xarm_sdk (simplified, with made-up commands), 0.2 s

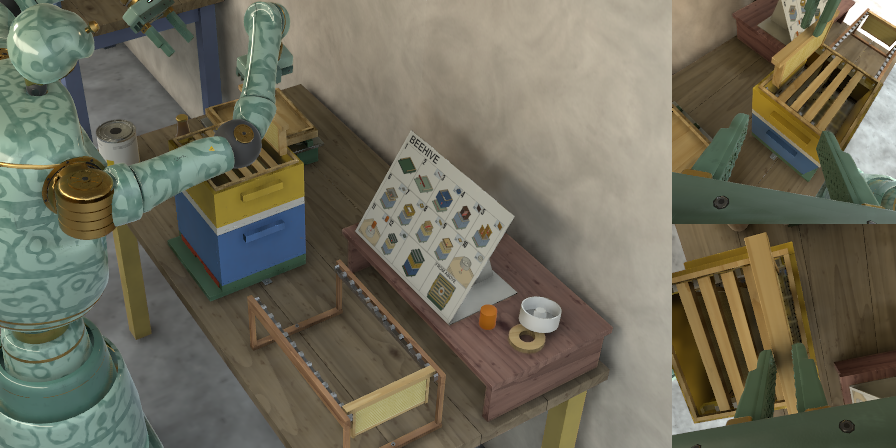R 570 31 400, 0 17 -99, 100 1 0, 16. L 476 250 458, 38 -66 -64, -87 -50 0, 62. Base. Camera -294 -1726 1664, 39 66 -64, 86 -51 0
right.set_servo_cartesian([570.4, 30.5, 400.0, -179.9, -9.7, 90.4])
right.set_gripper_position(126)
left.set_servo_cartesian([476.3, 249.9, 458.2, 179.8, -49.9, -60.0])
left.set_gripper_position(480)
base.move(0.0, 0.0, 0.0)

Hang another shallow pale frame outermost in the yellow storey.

right.set_servo_cartesian([569.9, 29.4, 400.1, -179.8, -9.5, 90.5])
right.set_gripper_position(0)
left.set_servo_cartesian([476.2, 249.9, 458.3, 179.8, -49.9, -60.0])
base.move(0.2, 0.0, 0.0)
